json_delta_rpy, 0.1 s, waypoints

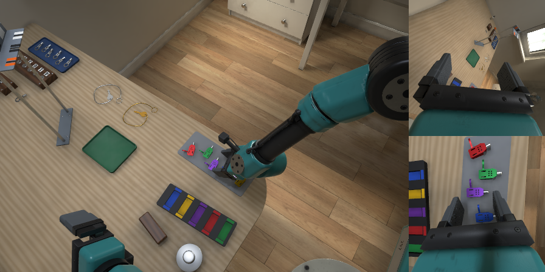R 692 -90 44, 68 11 -72, 16 -99 1, 60. L 712 306 416, 90 4 -44, 34 -70 63, 94. Camera 487 226 878, 33 -38 -87, -81 -58 -5

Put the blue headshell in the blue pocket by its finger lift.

{"right": {"position": {"x": 0.0, "y": -0.1, "z": -3.0}, "rotation": {"roll": -0.1, "pitch": -0.1, "yaw": 0.6}, "grip": 0.21}, "left": {"position": {"x": 0.1, "y": 0.0, "z": 0.0}}}
